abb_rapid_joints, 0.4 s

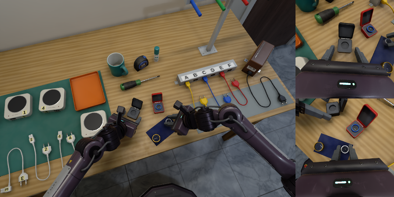R joints 22 29 -36 98 -58 -38 -131, 500 -39 27, 33 46 -82, 81 -59 0, 25. L joints 21 45 -46 101 -28 -29 -124, 548 120 21, 59 -39 -71, -56 -83 0, 66. Torso joints 728. Camera 257 99 815, 42 -7 -91, -16 -99 1
T_ROB_R: MoveAbsJ [21.7,28.9,-36.1,98.1,-58.2,-38.5,-130.5], vmax, fine, tool0;
T_ROB_R: g_MoveTo 24.9;
T_ROB_L: MoveAbsJ [20.9,45.2,-46.1,100.5,-27.5,-29.0,-124.3], vmax, fine, tool0;
T_ROB_L: g_MoveTo 66.4;
Set_torso [728.3];

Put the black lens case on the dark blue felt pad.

T_ROB_R: MoveAbsJ [21.7,28.8,-36.2,98.0,-58.2,-38.5,-130.6], vmax, fine, tool0;
T_ROB_R: g_MoveTo 13.7;
T_ROB_L: MoveAbsJ [20.9,44.9,-46.3,100.0,-27.3,-28.8,-124.6], vmax, fine, tool0;
T_ROB_L: g_MoveTo 35.4;
